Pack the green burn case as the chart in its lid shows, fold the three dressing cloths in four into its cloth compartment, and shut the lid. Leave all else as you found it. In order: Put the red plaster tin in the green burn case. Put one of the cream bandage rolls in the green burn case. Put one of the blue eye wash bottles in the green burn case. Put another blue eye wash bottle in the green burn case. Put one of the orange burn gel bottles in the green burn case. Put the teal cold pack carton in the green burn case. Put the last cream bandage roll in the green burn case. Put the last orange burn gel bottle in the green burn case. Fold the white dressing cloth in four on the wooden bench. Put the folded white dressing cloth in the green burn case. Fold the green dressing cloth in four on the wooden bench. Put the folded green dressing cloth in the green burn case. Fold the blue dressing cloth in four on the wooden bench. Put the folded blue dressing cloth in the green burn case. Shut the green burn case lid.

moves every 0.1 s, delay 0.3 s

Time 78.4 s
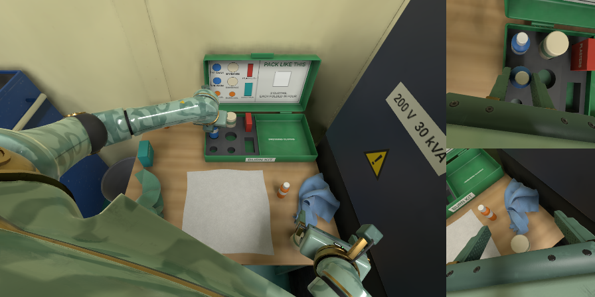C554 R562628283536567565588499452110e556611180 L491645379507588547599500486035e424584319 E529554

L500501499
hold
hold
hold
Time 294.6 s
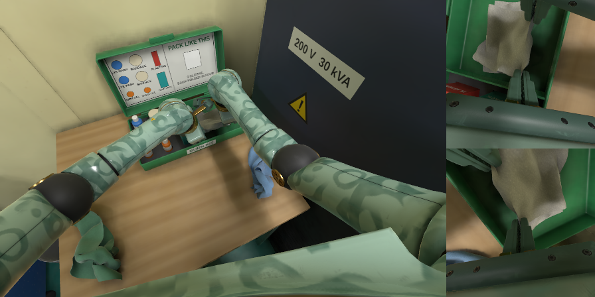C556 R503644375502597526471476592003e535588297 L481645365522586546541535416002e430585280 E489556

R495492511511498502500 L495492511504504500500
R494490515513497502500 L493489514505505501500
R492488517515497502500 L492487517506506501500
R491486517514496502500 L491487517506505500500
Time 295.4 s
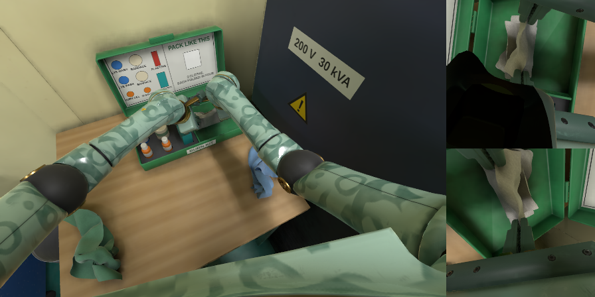C556 R498638385497586551466451580003e538591296 L476638374527581553532544416002e428581282 E489556

R494481513504493495500 L494481512502495493500
R493480513503494495500 L494480511502494493500
R493480512503494495500 L495481511501494493500
R494480512503493495500 L495480511501495493500
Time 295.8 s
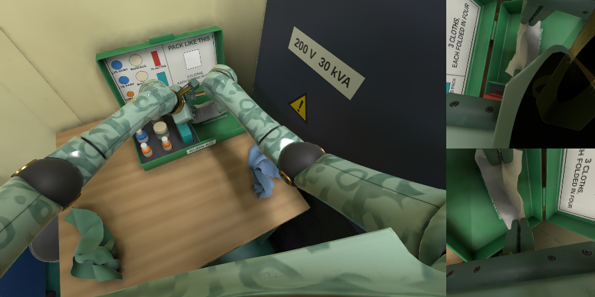C556 R495630391495580559457445571003e539588299 L474631380531577556537545419002e426579284 E489556

R494481512503493495500 L495481511501495493500
R494482512503494495500 L495482510502495493500
R495485510503495496500 L496485508502496494500
R497489507502496497500 L497489506501497496500
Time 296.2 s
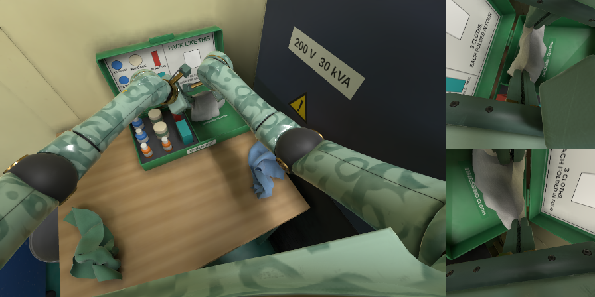C556 R493622397495578562446446564003e537582303 L471623385534572560548542423002e425577285 E489556

R498493504501498498500 L498493504500498498500
L499496502
R499498500
hold
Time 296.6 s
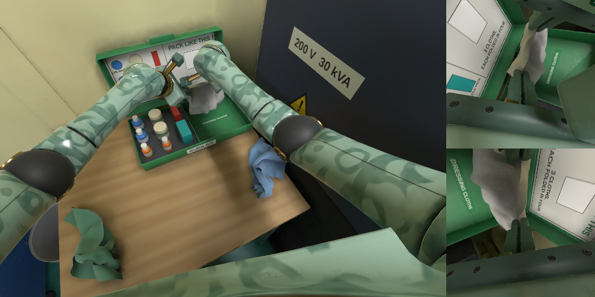C556 R491617401496577564439447559003e535577306 L470618388536569563555539426002e424575286 E489556

hold
hold
hold
hold
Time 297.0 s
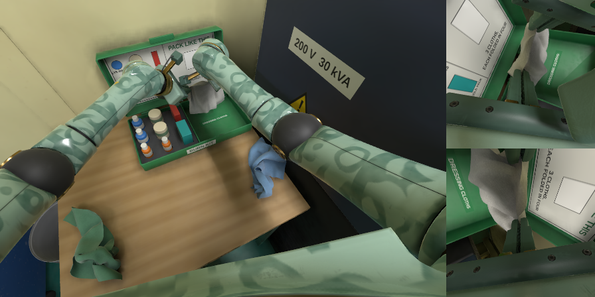C556 R490617401496576564439447559003e534575307 L470617389536569563556539426002e425575286 E489556

hold
hold
hold
hold
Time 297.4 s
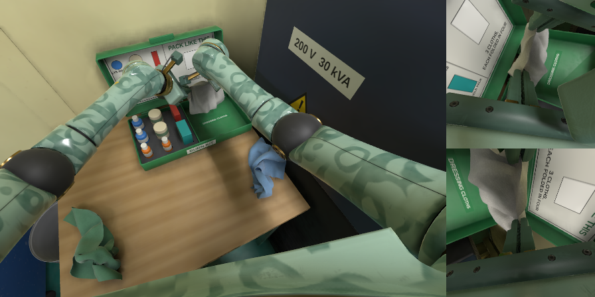C556 R490617401496576564439447559003e534575307 L470617389536569563556539426002e425575286 E489556

hold
hold
hold
hold
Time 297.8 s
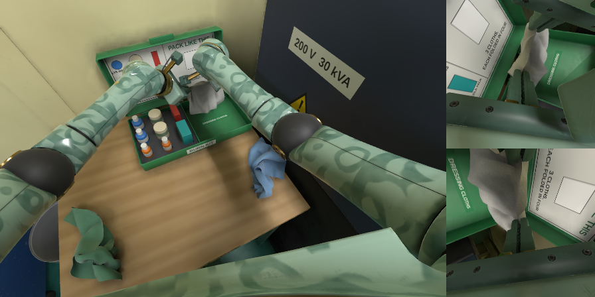C556 R490617401496576564439447559003e534575307 L470617389536569563556539426002e425575286 E489556

hold
R500500499500501502500 L500499499500500501500
R500500499499503503500 L500499499501501503500
R500500498498505505500 L499499500501501504500
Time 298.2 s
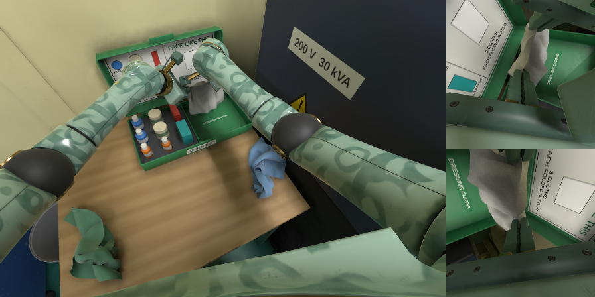C556 R490617401496576564439447559003e534575307 L470617389536569563556539426002e425575286 E489556

R500499498498506506500 L499500500501501505500
R500500498498506506500 L499500500500501505500
R500500499498507506500 L499500500501501505500
R500499499497507507500 L499500500501502506500
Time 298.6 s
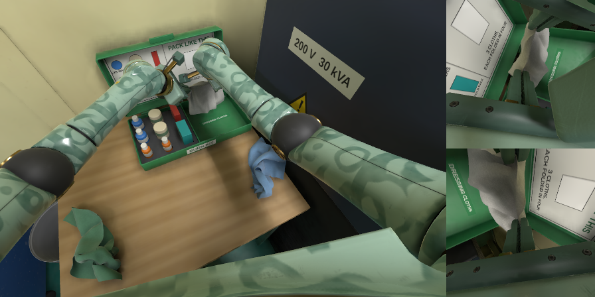C556 R490617401495577563445445563003e534576306 L469617389533570563553542426002e425574286 E489556

R501499499497507507500 L499500499501502506500
R500500498498507507500 L499499500500501506500
R500500498498507507500 L498499500501501506500
R500500498498507507500 L499500500501501506500
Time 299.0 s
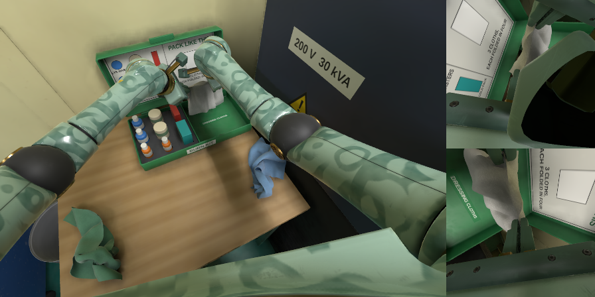C556 R490617400493579561457443570003e533575306 L469617389529571564548547426002e425574287 E489556

R500499499497507507500 L498500500501502506500
R500500499497507507500 L499499500500502505500
R500499499498507507500 L498499500501501505500
R500500498498506507500 L499500499501501506500
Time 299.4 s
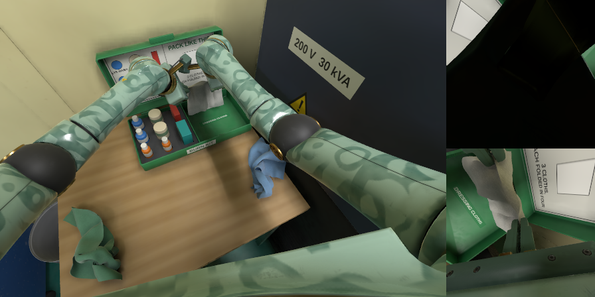C556 R490617400492580559470441575003e533576306 L468617389524573564542551425002e426573287 E489556

R500499498498506506500 L499500499501501505500
R500500499498505505500 L499500500500501504500
R500499499499504504500 L499500500500501503500
L500500500500501502500
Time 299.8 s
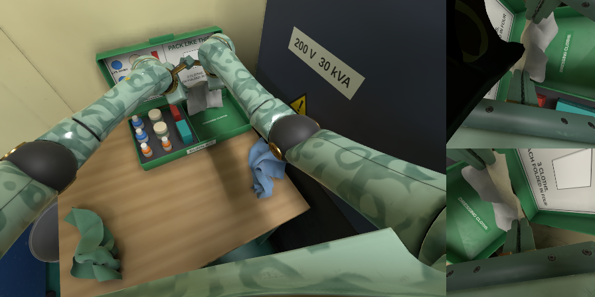C556 R490617400489581557484442580003e533576306 L468617389520574564536555425002e427572288 E489556

R500499499500501501500 L500499499
R500499500
hold
hold
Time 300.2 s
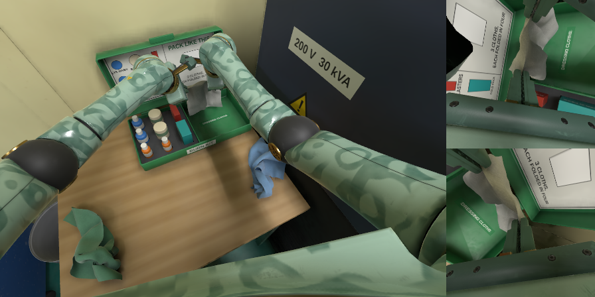C556 R490617399488582557490442581003e533576306 L467618389518575564534556425002e427571288 E489556

hold
hold
hold
hold
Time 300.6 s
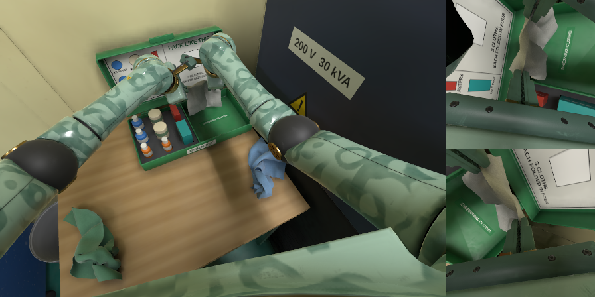C556 R490617399488582557491442581003e532576306 L467618389518575564534556425002e427571288 E489556

hold
hold
hold
hold
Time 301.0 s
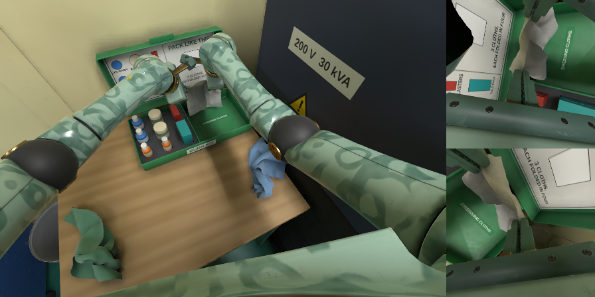C556 R490617399488582557491442581003e533576306 L467618389518575564534556425002e427571288 E489556

R507511485496496495500 L507510485498499499500e494506495
R515521471493492491500 L514521471495497497500e491515489
R518527465491490488500 L518527465494495496500
R517526468490490488500 L518525468494495495500
R513522478490491489500 L512522478495495496500
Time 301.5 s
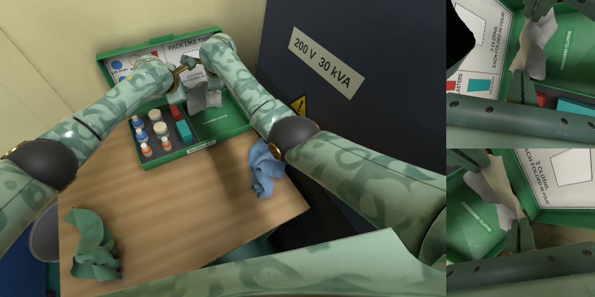C556 R491619397489583555488444582003e533577305 L468619387518575563534555424002e426572287 E489556

R508518487491492491500 L507518487
R505516490494495494500 L506516491498498499500
R506516489496498497500 L506516490498499499500
R506514490496501498500 L506513490498500499500
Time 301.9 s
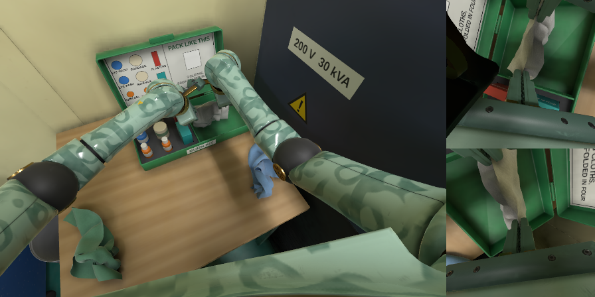C556 R498629385496590542468459585003e536586300 L475630375518579559543547423002e425580282 E489556

R505513491496502499500 L506512490497501499500
R504512492496503500500 L505511491496502500500
R505513491497504500500 L505511491495502500500
R505512491497504500500 L505511491495502499500
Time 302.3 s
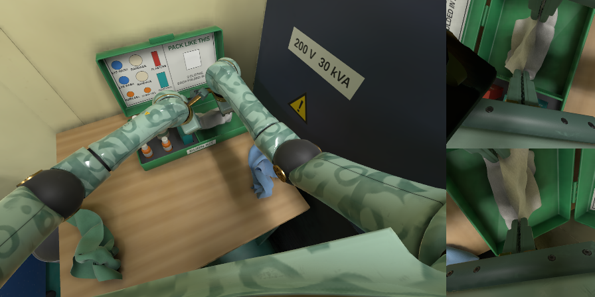C556 R500636381500594535462467587003e536586299 L477636371518580556545544422002e426583280 E489556

R504512491497504500500 L505511491495502499500
R504511492496504500500 L504510492496502500500
R503509493497503500500 L503508494497502500500
R502504495 L502505496
